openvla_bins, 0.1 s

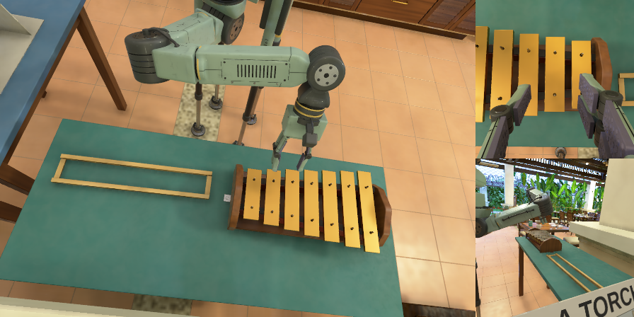R 128 10 660, -15 74 65, -99 -14 -7, 54. Base. Camera 1592, 13 -40 -91

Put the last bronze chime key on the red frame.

128 124 126 128 128 128 114 128 128 128
